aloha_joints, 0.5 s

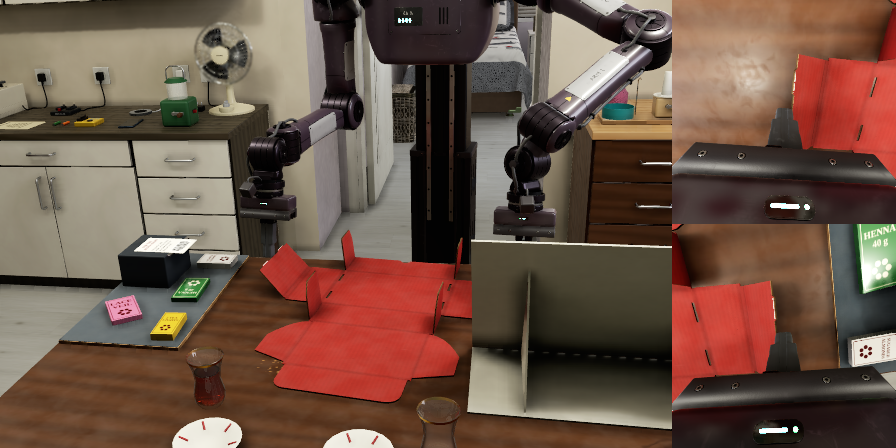R joints -5 -1 9 96 -6 -81 -4, 453 -271 71, 17 -1 -98, 1 -100 1, 0. L joints 53 52 -87 92 -54 -28 121, 447 255 71, 17 1 -99, 1 -100 -1, 0. Torso joints 850. Base. Camera 1732 338 658, -88 -31 -35, -32 95 -5
[0.923, 0.914, -1.523, 1.614, -0.943, -0.496, 2.104, 0.00, -0.088, -0.017, 0.151, 1.673, -0.101, -1.412, -0.065, 0.00, 0.850, 0.000, 0.000, 0.000]

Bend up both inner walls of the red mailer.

[0.928, 0.945, -1.511, 1.640, -0.951, -0.482, 2.101, 0.36, -0.084, -0.032, 0.183, 1.693, -0.118, -1.435, -0.083, 0.36, 0.850, 0.000, 0.000, 0.000]
